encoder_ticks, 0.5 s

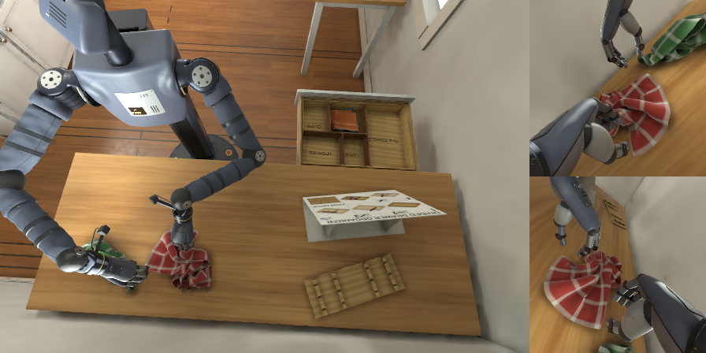R joints 85 33 -96 73 105 -45 -26, 642 -103 257, 1 2 -100, 51 86 2, 32, tips 15 24 124, 21 70 125, 4 71 125, -13 71 122, -27 73 109. L joints 47 27 -55 106 31 -79 39, 550 56 229, 1 0 -100, -94 34 -1, 32, tips 15 -23 125, 21 -70 125, 4 -70 125, -12 -71 122, -28 -73 109. Torso joints 747. Base. Camera 659 343 1202, -30 5 -95, 13 99 1
3013,2424,954,2884,3238,1538,1750,32,15,24,124,21,70,125,4,71,125,-13,71,122,-27,73,109,2579,2355,1418,3256,2397,1144,2496,32,15,-23,125,21,-70,125,4,-70,125,-12,-71,122,-28,-73,109,747,0,0,2048

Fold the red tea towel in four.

2959,2379,967,2789,3308,1530,1582,32,15,24,124,21,71,125,4,71,125,-13,71,122,-27,73,109,2556,2353,1405,3239,2370,1178,2494,32,15,-23,125,21,-71,125,4,-70,125,-12,-71,122,-28,-73,109,745,0,0,2048
